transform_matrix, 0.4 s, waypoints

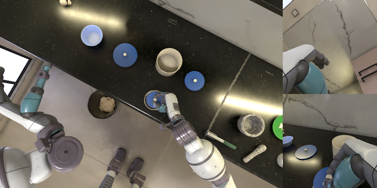R 652 95 147, -13 56 -82, 97 23 0, 3, tips 24 41 153, 24 73 155, 9 55 79. L 517 465 661, 85 52 -6, 52 -85 10, 119, tips 21 13 152, 30 -130 154, 6 -130 154. Camera 589 143 1158, 5 3 -100, 48 -87 0
right matrix: -0.189 0.973 -0.134 0.652 0.796 0.232 0.559 0.095 0.575 -0.001 -0.818 0.147; gripper: 0.003; thumb: 0.024 0.041 0.153; index: 0.024 0.073 0.155; middle: 0.009 0.055 0.079
left matrix: 0.003 0.521 0.853 0.517 0.115 -0.848 0.518 0.465 0.993 0.097 -0.063 0.661; gripper: 0.119; thumb: 0.021 0.013 0.152; index: 0.030 -0.130 0.154; middle: 0.006 -0.130 0.154

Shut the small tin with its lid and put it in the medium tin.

right matrix: -0.190 0.973 -0.132 0.651 0.798 0.231 0.556 0.094 0.572 0.001 -0.821 0.092; gripper: 0.000; thumb: 0.026 0.055 0.149; index: 0.027 0.057 0.150
left matrix: 0.005 0.520 0.854 0.516 0.114 -0.849 0.516 0.463 0.993 0.095 -0.063 0.662
